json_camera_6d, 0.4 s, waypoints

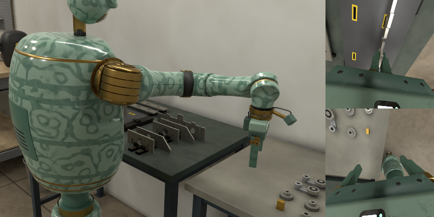R 281 139 1059, -3 95 32, -38 29 -88, 110. L -287 -47 1799, -3 94 33, -67 22 -70, 6. Base. Camera 650, 3 -95 -32
{"right": {"position": [0.281, 0.139, 1.059], "rotation": [0.924, 0.147, -0.354, -0.382, 0.287, -0.878], "gripper": 0.110}, "left": {"position": [-0.287, -0.047, 1.799], "rotation": [0.738, 0.239, -0.632, -0.675, 0.225, -0.703], "gripper": 0.006}, "base": [0.000, 0.000, 0.000]}

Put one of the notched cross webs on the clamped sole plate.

{"right": {"position": [0.281, 0.139, 1.058], "rotation": [0.924, 0.147, -0.354, -0.382, 0.288, -0.878], "gripper": 0.110}, "left": {"position": [-0.285, -0.048, 1.799], "rotation": [0.738, 0.238, -0.632, -0.675, 0.225, -0.703], "gripper": 0.000}, "base": [0.000, 0.000, 0.000]}
